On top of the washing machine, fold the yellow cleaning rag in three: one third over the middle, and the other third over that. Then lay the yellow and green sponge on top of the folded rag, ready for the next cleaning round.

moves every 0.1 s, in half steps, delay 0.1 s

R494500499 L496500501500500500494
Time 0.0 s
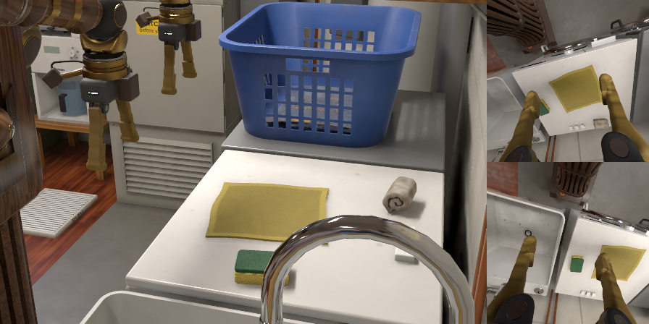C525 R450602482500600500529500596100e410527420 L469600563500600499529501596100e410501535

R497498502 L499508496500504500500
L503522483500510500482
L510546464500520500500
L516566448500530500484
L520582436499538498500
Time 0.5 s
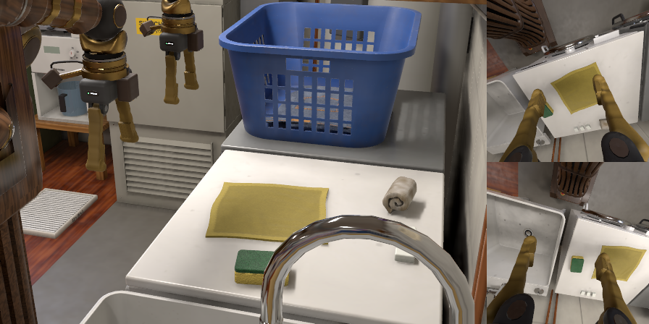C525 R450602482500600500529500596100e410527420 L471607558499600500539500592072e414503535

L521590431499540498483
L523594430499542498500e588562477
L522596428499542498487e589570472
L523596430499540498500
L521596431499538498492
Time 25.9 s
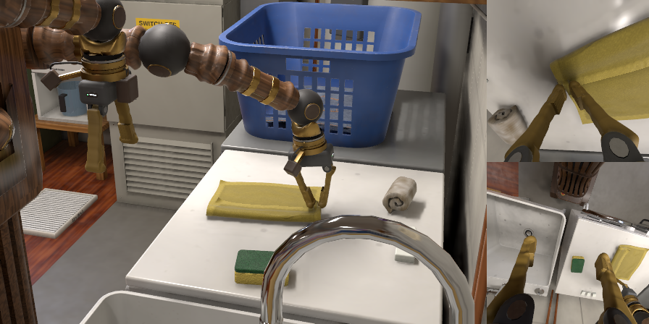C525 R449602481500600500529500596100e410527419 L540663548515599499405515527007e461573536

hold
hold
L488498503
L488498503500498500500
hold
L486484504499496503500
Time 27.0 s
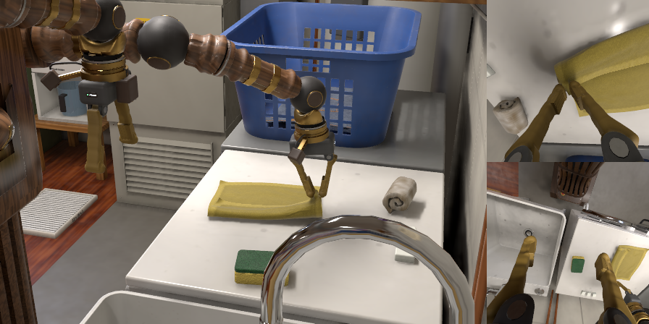C525 R449602481500600500529500596100e410527419 L539653550511599499402511519007e461568537

L493546540498486494500
L494556516497490492500
L493542497498494494500
L490522492
hold
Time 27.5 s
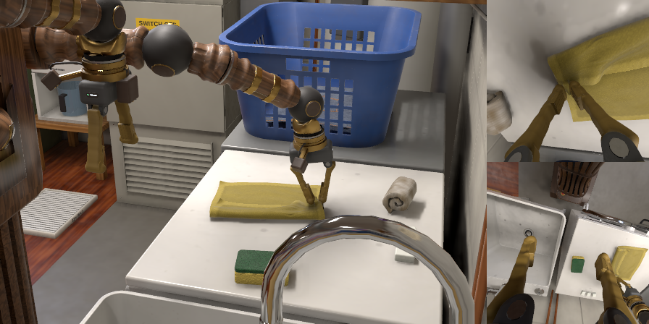C525 R449602481500600500529500596100e410527419 L540663554514599500402514512007e462574540

L488498501
hold
hold
hold
L492496506498498494500
L499494506498498489513
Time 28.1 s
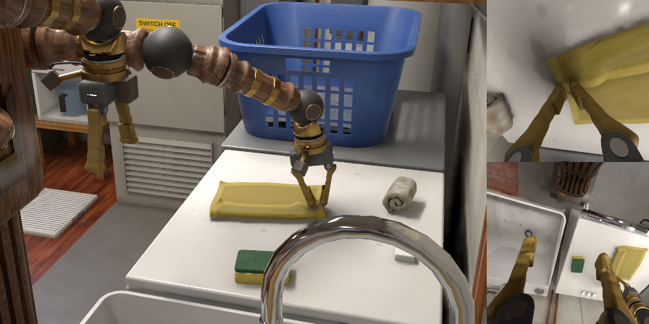C525 R449602481500600500529500596100e410527419 L541663553515599500402515512007e462574540

L503490505498498489500
L505488504499500491526
L504480502499500491500
L501472502498502494500
L492456506500508500500
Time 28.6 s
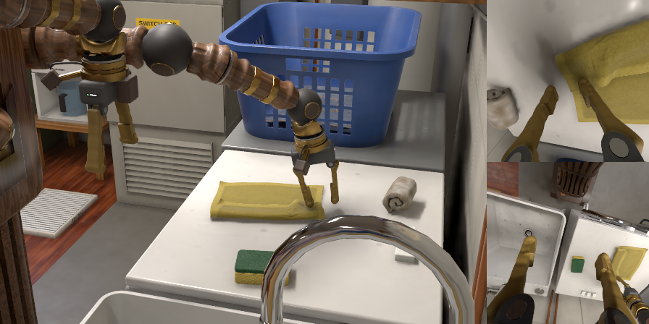C525 R450602481500600500529500596100e410527419 L543662554522598499403522512037e462572539

L479446512502516506500
L451452528505528511500e500490507
L422468542506536513500
L400486552505540511500
L394494554505544511500
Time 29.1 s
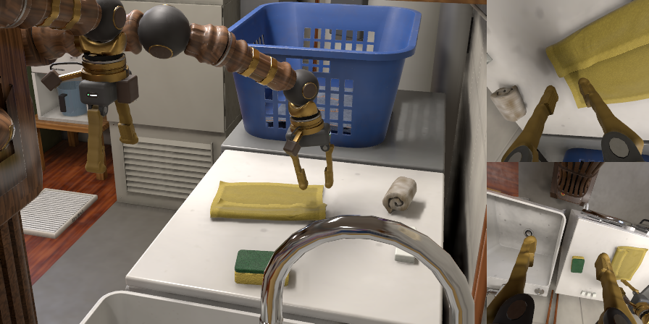C525 R449602481500600500529500596100e410528419 L538653557517599499405517527037e460563538

L390500559503544512500
L391502561503544512500e501478519
L390502559503544512500
L392502558505544511500
L398506556505540511500
